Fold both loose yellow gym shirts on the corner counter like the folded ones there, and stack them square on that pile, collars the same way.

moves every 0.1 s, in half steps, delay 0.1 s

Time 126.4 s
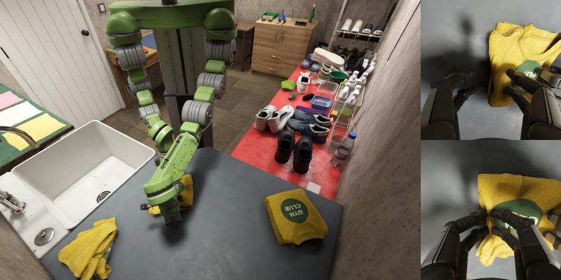C543 R450685382503599485522485404000t519491644i518506643m482507643r482491644e417649457 L456682347495596527478472594053t519534647i518466647m482465647r482534647e482611403

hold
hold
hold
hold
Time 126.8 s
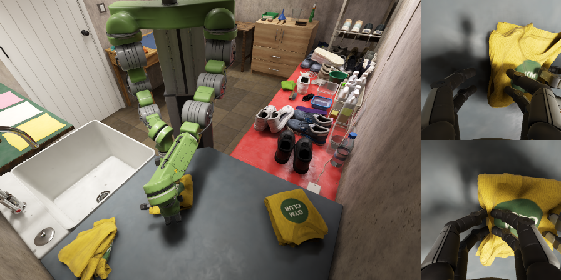C543 R450685382503599485522485404000t519491644i518506643m482507643r482491644e417649457 L456682347495596527478472594053t519534647i518466647m482465647r482534647e482611403

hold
L502502506
L501508508
L501510508
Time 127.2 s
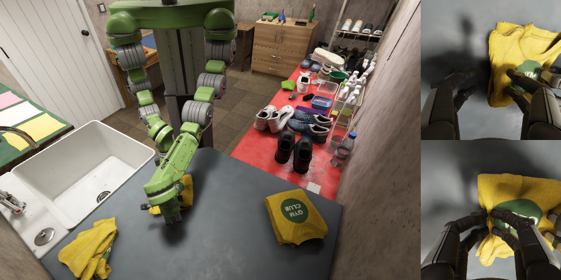C543 R450685382504599485522485404000t519491644i518506643m482507643r482491644e417649457 L456683347495596527478472594053t519534647i518466647m482465647r482534647e482611403

L501510508
L502512510
L500510511
L500508511
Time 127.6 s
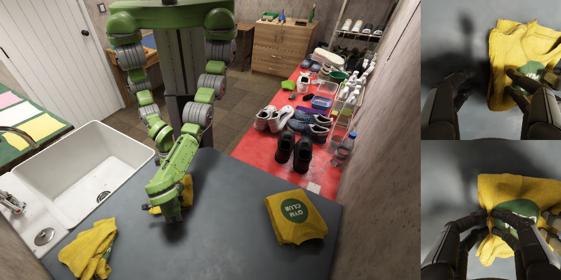C543 R450685382503599485522485404000t519491644i518506643m482507643r482491644e417649457 L456685348495596527478473594052t519534647i518466647m482465647r482534647e483613404

L500508511t500498500i500502500m500502500r500498500
L500508511t500496499i500506499m500506499r500494499
L501510513t500491498i500514497m500514497r500486497
L501508513t500484496i500523494m500523494r500477494
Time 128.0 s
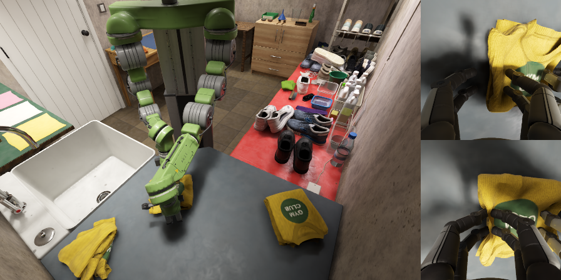C543 R450685382503599485522485404000t519491644i518506643m482507643r482491644e417649457 L456685348495596526478473594046t519531646i518469646m482469646r482531646e483614405

L501504513t500481495i500525493m500525493r500474492
L501500508t500487497i500516496m500516496r500483495
L501502508t500495500i500505500m500506500r500494499
Lt500502502i500496503m500497503r500502502
